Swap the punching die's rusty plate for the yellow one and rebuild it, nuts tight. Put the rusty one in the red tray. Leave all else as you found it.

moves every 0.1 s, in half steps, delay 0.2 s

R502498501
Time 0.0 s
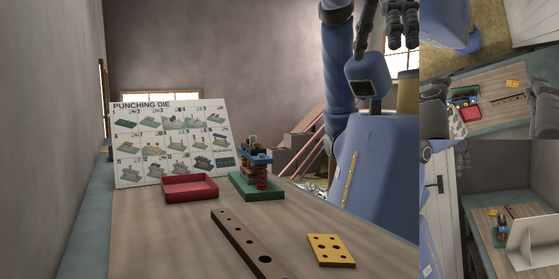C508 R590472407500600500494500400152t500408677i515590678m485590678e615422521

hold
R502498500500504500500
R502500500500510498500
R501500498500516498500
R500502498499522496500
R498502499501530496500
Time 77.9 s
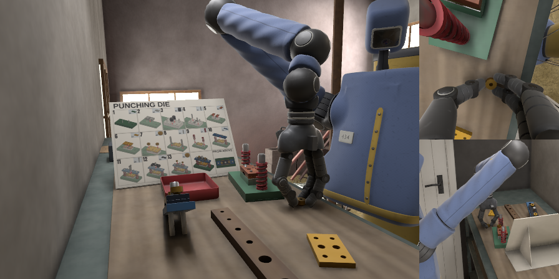C508 R552557415500600500594500534014t500481676i515518677m485517677e515427509

Rt500489501i500509501m500510501
Rt500492501i500507501m500507501
R502498500t500494501i500506501m500506501
R502484500t500503500i500498500m500498500
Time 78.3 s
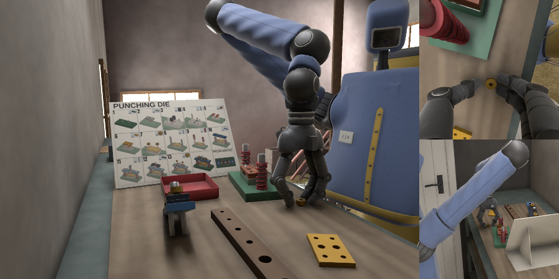C508 R552557415500600500594500534032t500472676i515526677m485526678e514427509

R502464501500504500500t500514497i500490498m500489498
R504440501500514500500t500525492i500480495m500480495e515472521
R504426499500524500500t500527489i500479493m500479493e520466524
R501420498500530500500t500491503i500506502m500506502
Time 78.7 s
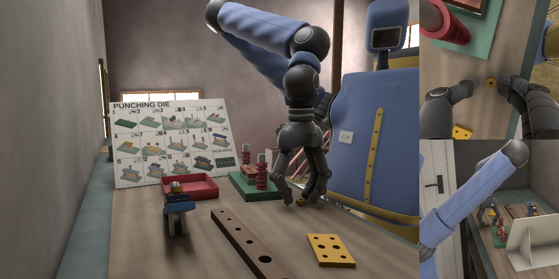C508 R552554415500600500594500533032t500472676i515527678m485527678e515426511

R502422500500534500500
R502422500502536500500
R500424502502536500500
R491432514502536501500e514476534
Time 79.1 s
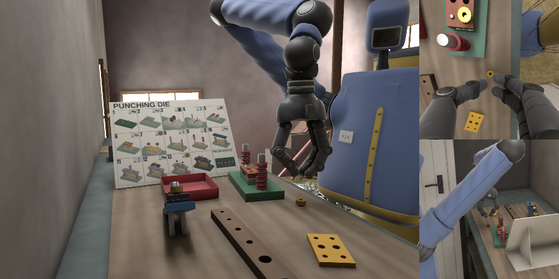C508 R552538415500600499599500513018t500480674i515520677m485520677e519419517

R481448531500536502500e505482546
R471470548500536500500m500501500e489496558
R463488558500536500500
R460498563502536500500
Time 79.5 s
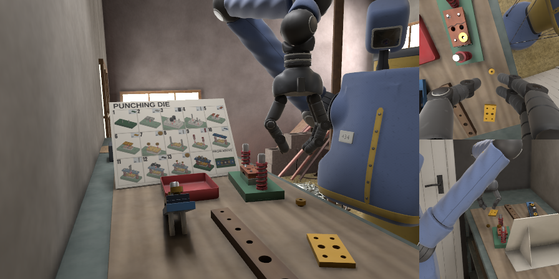C508 R550524419500600500599500487032t500472677i515526678m485526678e522414524

R462498563502536500500
R462498565502536500500e479512567
R464504562502536501500e483512566
R468518553500536502500e478522553
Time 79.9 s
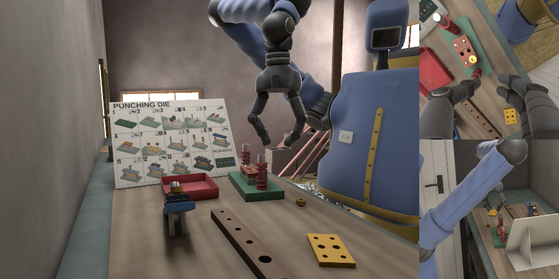C508 R542523432500600499592499461032t500472677i515526678m485527678e517417539

R476538539502532500500e471530534
R487548522502522500500
R498550507500512502500
R504538499500506502500
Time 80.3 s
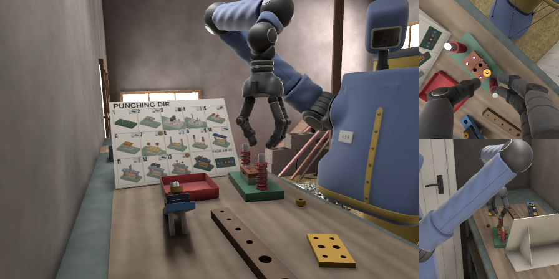C508 R535527444500600500579499439032t500472677i515526678m485527678e512421550

R504524499
hold
R502502500
hold
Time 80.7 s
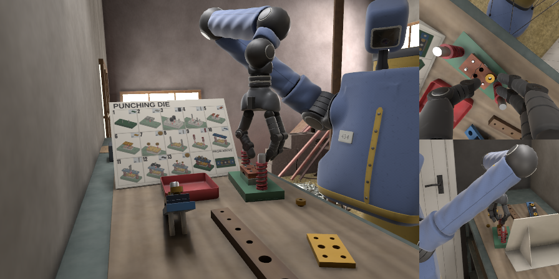C508 R534536445500600500575500434032t500472677i515526678m485527678e509425549

hold
hold
R502512500m500499500
R502526501t500506499i500495499m500495499
R502530500t500503500i500497500m500497500
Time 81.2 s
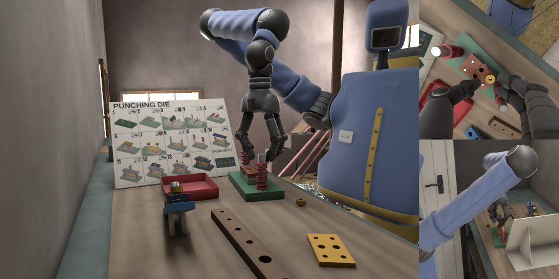C508 R534536445500600500575500434032t500472677i515526678m485527678e508425549

R502524500t500508497i500494498m500494498e491512498
R504512499t500500501i500501500m500500501
R504502501i500501500m500501500
Rt500497501i500502501m500502501
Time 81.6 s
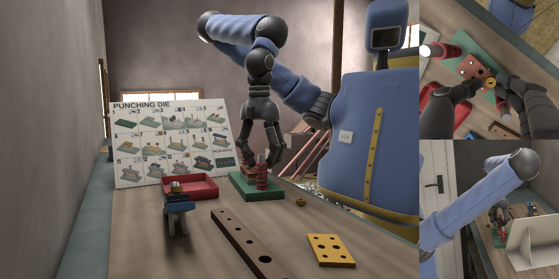C508 R533542445500600500575500434025t500476676i515523678m485523678e506428547

Rt500505500i500497501m500495500
Rm500495500
Rt500505500i500496500m500495500
Rt500505500i500495500m500495500
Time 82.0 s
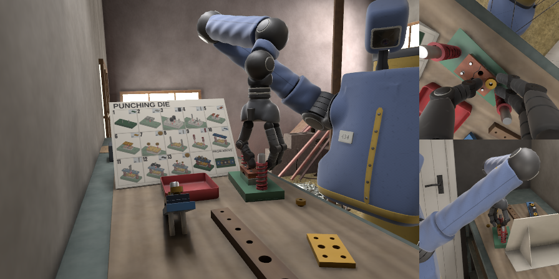C508 R534543445500600500575500434025t500476677i515523678m485523678e506428547

Rt500505500i500495500m500495500
Rt500499500i500495500m500499500
Rt500510496i500492497m500492497
Rt500521490i500484493m500483493
Rt500524488i500483492m500481492
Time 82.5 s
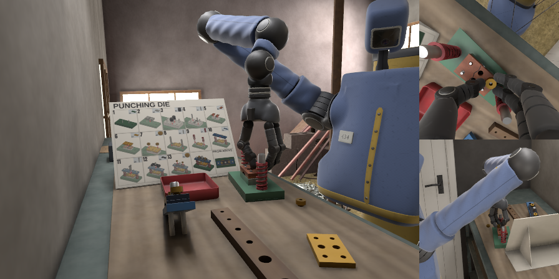C508 R534543445500600500575500434015t500481677i515518679m485518679e506428547

Rt500520491i500485494m500485494
R503496497500492500500t500521491i500484494m500485494
R503496497500480500500t500520491
R501496498500462500500
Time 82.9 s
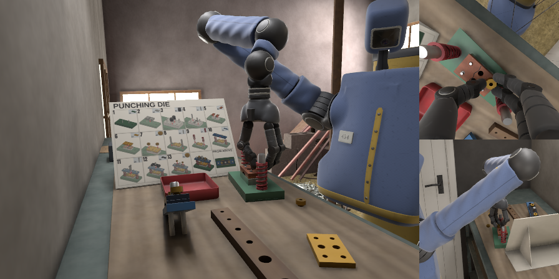C508 R534543445500600500575500434010t500483676i515517678m485516678e506428547

R501496498500444500500t500523489i500482493m500483493e504494501
R503496495500428500500t500520491i500484494m500485494
R503496495500414500500t500523489i500482492m500483493e510488500
R503496495500406502500t500528486i500479491m500480491
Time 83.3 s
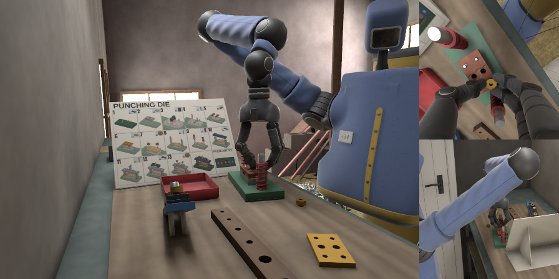C508 R533543445500600500592500462010t500483676i515517678m485515678e507428547

R503496495499402502500t500528485i500478490m500478490e512486499
R503496497498406500500t500525487i500480491m500480491
R503496497500414500500t500528485i500478490m500478490e509488502
R503496497500428500500t500516493i500488495m500488495
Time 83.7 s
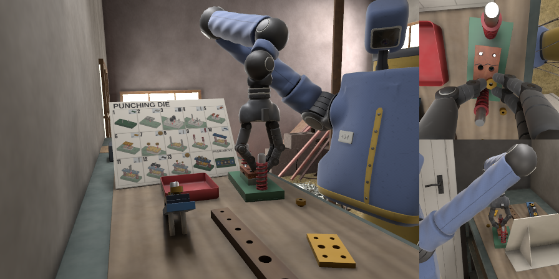C508 R533543444500600500596500529009t500484676i515516678m485515677e509425546

R503496497500450500500t500501500i500499500m500499500
R504496499498470500500t500499500i500501500m500501500
R504492499t500497500i500502500m500502500
R502492500500514502500t500497499i500503499m500503499e503498503
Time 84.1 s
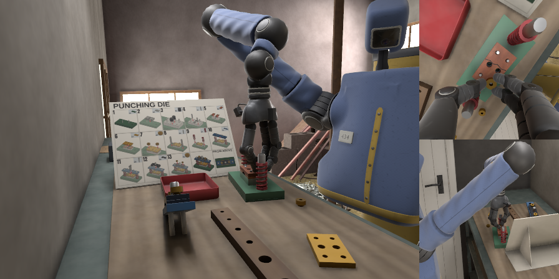C508 R534543444501600500573499568012t500483676i515518678m485516678e511423546

R500494500500552500500t500495500i500505500m500506500e497504503
R500496502500580500500t500495500i500505500m500506500
R501498504500594500500i500503500
R502498501500600500500i500501500m500502500e486518501
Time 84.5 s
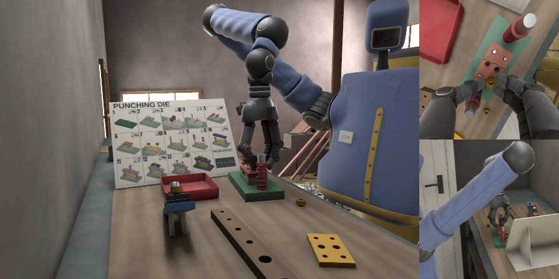C508 R534542444500600500586500551020t500478676i515522678m485521678e511422547

R502498501502600500500
R504498501502600500500t500503500i500496500m500496500e488516501
R504500501500600500500m500495500
R504500501500592500500t500504500i500496500e486518503
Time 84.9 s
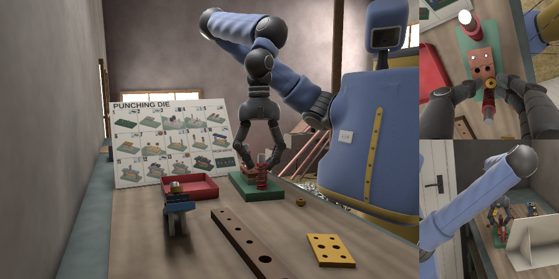C508 R533542445500600500598500482025t500476676i515524678m485524678e508425547

R504502501500558500500t500504500i500496500m500495500
R504502499500518500500i500499500m500495500
R502502500500476500500t500504500i500501500
R501500498500446500500t500504499i500496499m500497499
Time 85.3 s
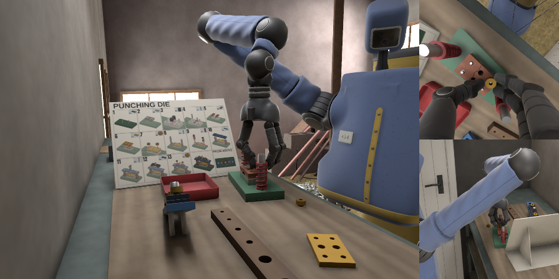C508 R534542445500600500576500434016t500480676i515519678m485518678e506428547

R501500498500422500500t500515493i500486495m500489495e508490500
R503500497500408500500t500524488i500477491m500481492
R503498497500402502500t500525487i500478490m500481491e512484499
R503496497500398502500t500525488i500478491m500481492
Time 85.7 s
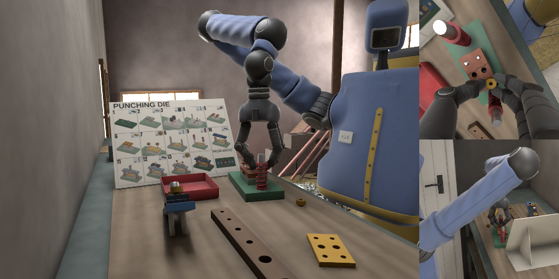C508 R533543444500600500596500472011t500483675i515518677m485515677e507428547

R504496499500400502500e512486499
R502496500500404500500t500523489i500480492m500483493
R502496500500422500500t500511495i500490497m500492497e509488502
R502498500498448500500t500499500i500501500m500500499
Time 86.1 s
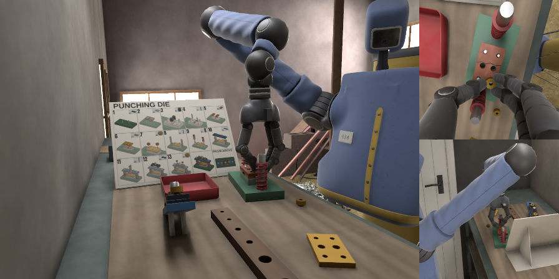C508 R534543444500600500591500542009t500484675i515517677m485514677e510424546

R502494500499472502500t500498500i500501500m500501500
R500492500t500497500i500502500m500502500
R500492500500522500500t500497500i500503500m500503500
R500494502500560500500e491510506
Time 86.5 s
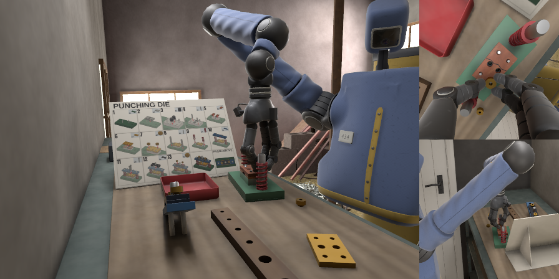C508 R534542444500600500571500571014t500481675i515519678m485516677e511422546

R500496502500586500500i500503499m500502499
R502496500500596500500i500501499e486516503
R502496500500600500500
R502498501502600500500t500499500i500501500m500502500e486516501
